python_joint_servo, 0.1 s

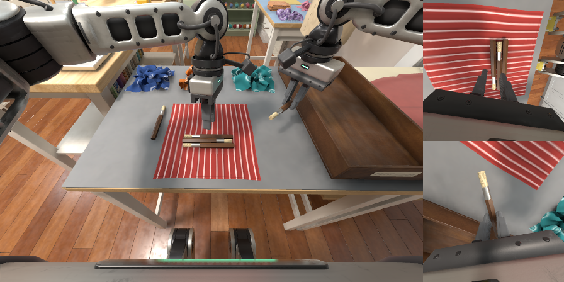R joints 102 49 -95 101 -82 92 -78, 452 -217 80, 0 0 -100, 77 64 0, 14. L joints 95 14 -92 86 -72 94 -32, 400 7 59, -23 0 -97, -94 26 23, 27. Torso joints 282. Base. Head 0 53. Camera 114 0 347, 61 0 -80, 0 -100 0
right.servo_j([1.773, 0.848, -1.663, 1.759, -1.431, 1.600, -1.357])
right.gripper.move(0.014)
left.servo_j([1.663, 0.246, -1.604, 1.509, -1.254, 1.635, -0.564])
left.gripper.move(0.027)
torso.move(0.282)
base.move(0.000, 0.000, 0.000)
head.move(0.001, 0.920)

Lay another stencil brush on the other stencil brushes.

right.servo_j([1.774, 0.847, -1.663, 1.774, -1.422, 1.604, -1.293])
right.gripper.move(0.007)
left.servo_j([1.664, 0.299, -1.589, 1.542, -1.280, 1.647, -0.727])
